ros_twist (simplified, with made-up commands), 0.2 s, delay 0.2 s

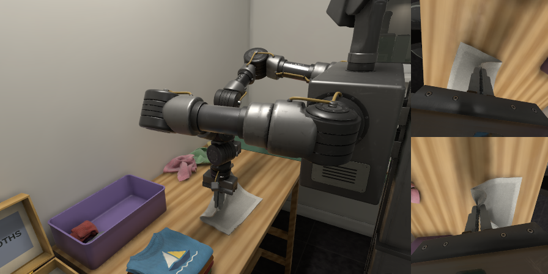R 476 -58 129, 1 0 -100, -99 -14 -1, 6. L 410 115 84, 8 0 -100, 99 10 8, 4. Base. Camera -9 794 662, 52 -77 -37, -83 -55 -4

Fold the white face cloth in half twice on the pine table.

right_twist: {linear: {x: -0.081, y: -0.005, z: -0.070}, angular: {x: -0.02, y: -0.34, z: -0.18}}
right_gripper: {position: 0.006}
left_twist: {linear: {x: -0.002, y: 0.031, z: 0.001}, angular: {x: 0.00, y: -0.22, z: -0.19}}
left_gripper: {position: 0.005}
cmd_vel: {linear: {x: 0.000, y: 0.000}, angular: {z: 0.00}}
